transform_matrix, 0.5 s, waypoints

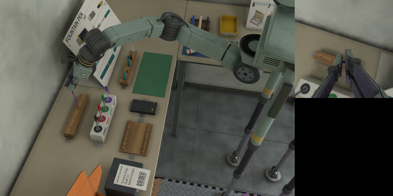R 850 341 960, 46 25 -85, 50 -87 1, 5. Camera 273 958 1865, 24 -58 -78, -93 -38 0
matrix: 0.735 0.501 0.458 0.850 0.432 -0.866 0.252 0.341 0.523 0.013 -0.852 0.960; gripper: 0.005

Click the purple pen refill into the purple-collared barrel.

matrix: 0.735 0.500 0.458 0.826 0.432 -0.866 0.251 0.320 0.522 0.014 -0.853 1.070; gripper: 0.000
